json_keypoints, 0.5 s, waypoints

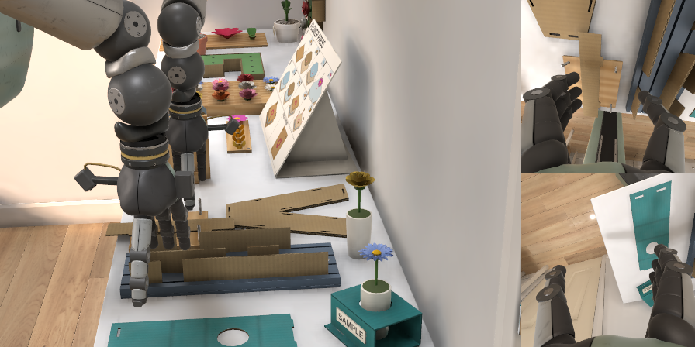R 475 -362 225, 0 0 -100, 0 100 0, 126, tips 0 -75 145, 23 74 147, 0 74 147, -23 74 147. L 406 121 124, -3 7 -100, 21 -98 -8, 86, tips 0 56 146, 23 -49 147, 0 -48 147, -23 -49 147. Camera 776 -1331 771, -15 91 -39, 99 15 -3
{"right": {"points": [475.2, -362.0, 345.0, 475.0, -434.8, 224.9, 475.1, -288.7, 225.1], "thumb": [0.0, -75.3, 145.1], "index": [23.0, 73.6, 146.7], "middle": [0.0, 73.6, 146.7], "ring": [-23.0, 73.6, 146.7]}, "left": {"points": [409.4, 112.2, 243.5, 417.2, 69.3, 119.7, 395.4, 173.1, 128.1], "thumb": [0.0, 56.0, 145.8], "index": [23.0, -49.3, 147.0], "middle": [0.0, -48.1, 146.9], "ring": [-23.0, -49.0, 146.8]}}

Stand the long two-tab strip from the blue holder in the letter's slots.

{"right": {"points": [475.2, -362.1, 345.0, 474.9, -434.9, 224.8, 475.1, -288.8, 225.2]}, "left": {"points": [462.1, 65.2, 241.7, 466.3, 42.1, 118.8, 451.8, 111.1, 125.8], "thumb": [0.0, 39.7, 145.2], "index": [23.0, -27.6, 147.0], "middle": [0.0, -26.4, 147.0], "ring": [-23.0, -27.6, 146.8]}}
